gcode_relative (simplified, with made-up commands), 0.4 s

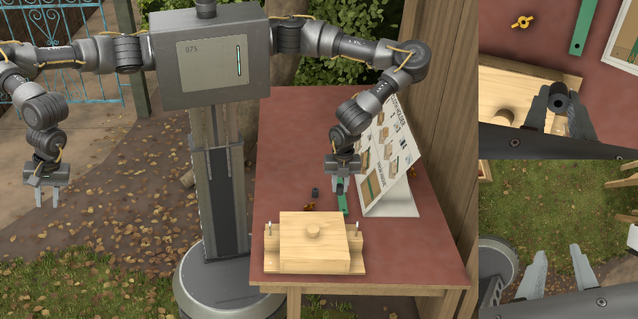R 419 -516 1133, 0 -27 -96, 2 -96 27, 31. L 356 351 960, 0 0 -100, 24 97 0, 24. Base. Camera 1477 -125 1968, -80 11 -59, 17 98 -5

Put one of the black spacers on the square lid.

T2 G91 G1 X69.1 Y8.0 Z15.7 A0.0 B0.0 C0.0 S0.1
